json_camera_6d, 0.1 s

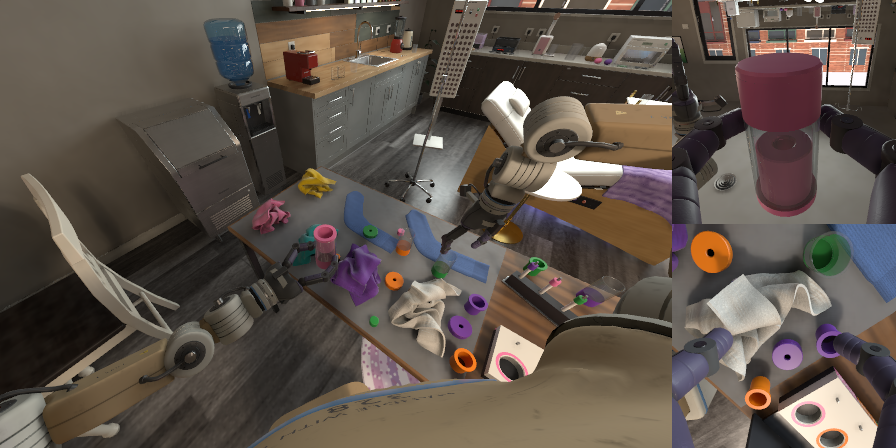R 314 58 564, -2 65 76, 98 -14 15, 69, tips 0 -43 146, 0 42 147. L -27 66 535, 74 -48 48, -67 -53 51, 42, tips 0 28 145, 0 -30 146. Base. Head -22 46. Camera 1510, 0 -69 -72
{"right": {"position": [0.314, 0.058, 0.564], "rotation": [-0.209, -0.748, 0.630, 0.978, -0.144, 0.153], "gripper": 0.069, "thumb": [0.000, -0.043, 0.146], "index": [0.000, 0.042, 0.147]}, "left": {"position": [-0.027, 0.066, 0.535], "rotation": [-0.005, 0.701, 0.714, -0.674, -0.530, 0.515], "gripper": 0.042, "thumb": [0.000, 0.028, 0.145], "index": [0.000, -0.030, 0.146]}, "base": [0.000, 0.000, 0.000], "head": [-0.385, 0.801]}

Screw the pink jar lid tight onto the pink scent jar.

{"right": {"position": [0.372, 0.071, 0.586], "rotation": [-0.251, -0.716, 0.652, 0.968, -0.179, 0.176], "gripper": 0.070, "thumb": [0.000, -0.044, 0.146], "index": [0.000, 0.043, 0.147]}, "left": {"position": [-0.027, 0.066, 0.534], "rotation": [-0.004, 0.700, 0.714, -0.674, -0.529, 0.515], "gripper": 0.027, "thumb": [0.000, 0.000, 0.134], "index": [0.000, 0.012, 0.128]}, "base": [0.000, 0.000, 0.000], "head": [-0.384, 0.801]}
